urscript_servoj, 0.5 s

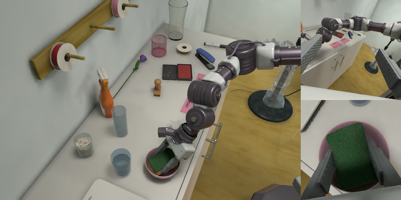R joints 63 48 -67 83 -55 -33 -72, 672 -328 40, 57 -2 -82, -3 -100 0, 56. L joints 81 39 -58 89 -49 53 -109, 509 15 408, -27 -95 -12, -96 26 6, 104. Torso joints 702. Camera 895 84 846, -28 -63 -72, -91 41 0
servoj([1.1032, 0.8402, -1.1733, 1.4554, -0.9581, -0.5828, -1.2572]) # right
rq_move(118) # right
servoj([1.4175, 0.6808, -1.0146, 1.5535, -0.8483, 0.9281, -1.9025]) # left
rq_move(0) # left
set_torso([0.702])

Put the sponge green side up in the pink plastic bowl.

servoj([1.0929, 0.8391, -1.1777, 1.4492, -0.9393, -0.5821, -1.2694]) # right
rq_move(81) # right
